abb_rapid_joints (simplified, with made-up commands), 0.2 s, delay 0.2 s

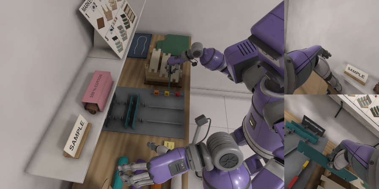R joints -7 27 49 128 46 -74 -3, 322 -466 162, 17 -4 -99, 96 -23 17, 1, tips 16 37 124, 24 53 126, 6 53 125, -10 42 56. L joints 74 34 -13 126 24 -96 82, 551 206 518, 70 -46 -55, -68 -66 -31, 96, tips 15 12 123, 21 -106 124, 4 -106 125, -13 -107 122. Torso joints 486. Base. Camera 525 405 1026, -1 -63 -77, -100 7 -5
T_ROB_R: MoveAbsJ [-7.3,27.3,48.7,127.9,46.3,-73.5,-2.5], v10, fine, tool0;
T_ROB_R: g_MoveTo 0.9;
T_ROB_R: Set_thumb [15.5,37.4,123.9];
T_ROB_R: Set_index [24.1,53.3,125.5];
T_ROB_R: Set_middle [6.0,53.4,125.4];
T_ROB_R: Set_ring [-10.0,42.5,55.9];
T_ROB_L: MoveAbsJ [73.6,34.1,-12.6,126.0,24.4,-95.8,82.0], v10, fine, tool0;
T_ROB_L: g_MoveTo 96.0;
T_ROB_L: Set_thumb [15.0,12.0,123.1];
T_ROB_L: Set_index [21.1,-105.6,124.2];
T_ROB_L: Set_middle [4.0,-106.2,125.3];
T_ROB_L: Set_ring [-12.6,-106.9,121.5];
Set_torso [486.2];
Set_base [0.0,0.0,0.0];

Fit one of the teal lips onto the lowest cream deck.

T_ROB_R: MoveAbsJ [-14.8,26.3,60.5,115.8,60.3,-67.5,-19.5], v300, fine, tool0;
T_ROB_R: g_MoveTo 0.0;
T_ROB_R: Set_thumb [17.5,54.4,117.3];
T_ROB_R: Set_index [22.0,45.1,122.3];
T_ROB_R: Set_middle [5.4,45.3,121.4];
T_ROB_R: Set_ring [-9.9,42.0,56.1];
T_ROB_L: MoveAbsJ [73.7,34.1,-12.6,126.0,24.3,-95.9,82.0], v10, fine, tool0;
Set_base [-0.1,-0.1,0.0];
